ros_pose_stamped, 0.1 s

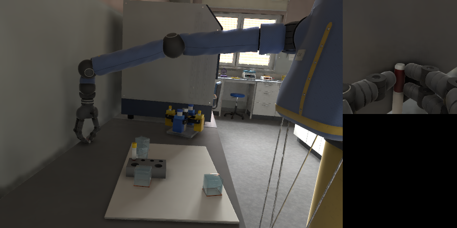R 1026 -349 23, 1 0 -100, 76 65 1, 10, tips 0 -17 177, 15 16 178, -15 16 178. Base. Camera 677 844 463, -6 -97 -24, -100 5 7
pose: {position: {x: 1.0256, y: -0.3492, z: 0.0228}, orientation: {x: 0.421, y: 0.907, z: 0.001, w: 0.006}}
gripper: {position: 0.0102}
thumb: {thumb_x: 0.0000, thumb_y: -0.0170, thumb_z: 0.1768}
index: {index_x: 0.0152, index_y: 0.0158, index_z: 0.1778}
middle: {middle_x: -0.0152, middle_y: 0.0156, middle_z: 0.1784}
base: {forward: 0.0000, left: 0.0000, turn_left: 0.000}

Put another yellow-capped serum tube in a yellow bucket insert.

pose: {position: {x: 1.0107, y: -0.3535, z: 0.0229}, orientation: {x: 0.421, y: 0.907, z: 0.002, w: 0.004}}
gripper: {position: 0.0000}
thumb: {thumb_x: 0.0000, thumb_y: -0.0120, thumb_z: 0.1751}
index: {index_x: 0.0152, index_y: 0.0120, index_z: 0.1763}
middle: {middle_x: -0.0152, middle_y: 0.0109, middle_z: 0.1770}
base: {forward: 0.0002, left: 0.0000, turn_left: 0.000}
